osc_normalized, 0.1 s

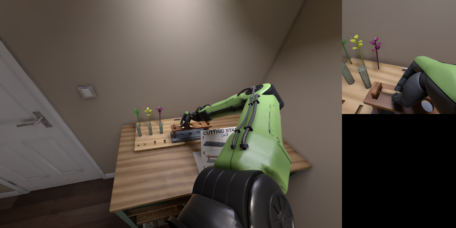R 446 -559 155, 31 39 -87, 73 -68 -5, 0, tips 16 35 124, 17 55 126, 6 45 63, -10 43 56. Base. Head -49 40. Camera 106 -64 749, 51 -57 -64, -75 -66 0

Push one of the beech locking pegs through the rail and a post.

[0.002, 0.003, -0.004, -0.008, 0.004, 0.000, 1.00, 0.000, 0.000, 0.000, 0.000, 0.000, 0.000, 0.000, 0.000, 0.000, 0.000, 0.000, 0.000, 0.000, 0.000, 0.000, 0.000, 0.000]
